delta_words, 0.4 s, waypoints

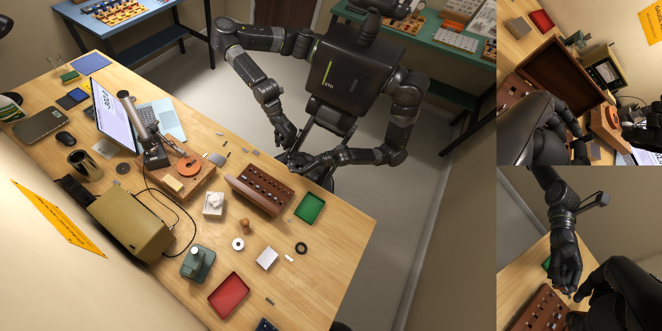R 163 716 552, -10 97 -24, 87 -4 -49, 5, tips 15 32 124, 15 61 125, 6 44 74, -10 40 66, -22 39 59. L 196 779 533, -89 2 45, 42 -31 85, 0, tips 17 -35 106, 19 -55 108, 6 -45 63, -10 -42 56, -22 -41 51. Base. Camera 1712, 4 84 54, 100 -4 0

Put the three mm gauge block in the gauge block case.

R left 1 open 1t500500500i500499500m500500499r500500500l501500500 L left 37 up 12 away 19 tipaway 2 tipleft 5t501494496i501506497m500500500r500500500l500500500 B500500500
